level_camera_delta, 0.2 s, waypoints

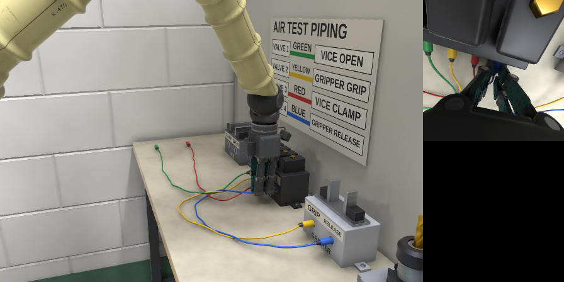R 125 428 908, 0 100 0, 28 0 -96, 12. Base. Camera 479, 0 32 95, 100 1 0

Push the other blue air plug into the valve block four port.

R510499503500500499488 B500500500
